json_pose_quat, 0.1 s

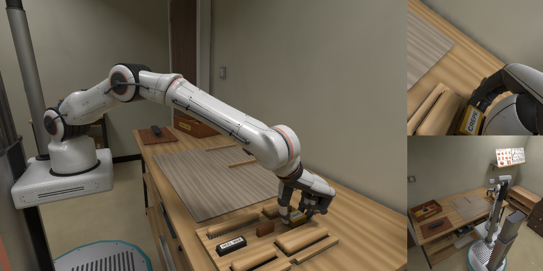R 673 -514 37, 6 3 -100, 100 2 6, 51, tips 21 30 176, 34 102 178, 9 103 178, -14 61 80, -31 59 72. Base. Camera 206 -870 440, 40 87 -29, 91 -41 1
{"arm": {"position": [0.673, -0.514, 0.037], "rotation": [0.009, 0.700, 0.714, 0.032], "gripper": 0.051, "thumb": [0.021, 0.030, 0.176], "index": [0.034, 0.102, 0.178], "middle": [0.009, 0.103, 0.178], "ring": [-0.014, 0.061, 0.080], "little": [-0.031, 0.059, 0.072]}, "base": [0.000, 0.000, 0.000]}

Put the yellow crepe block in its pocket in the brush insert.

{"arm": {"position": [0.673, -0.515, 0.037], "rotation": [0.005, 0.691, 0.723, 0.011], "gripper": 0.036, "thumb": [0.022, 0.047, 0.173], "index": [0.033, 0.092, 0.176], "middle": [0.009, 0.095, 0.176], "ring": [-0.014, 0.062, 0.079], "little": [-0.030, 0.059, 0.072]}}
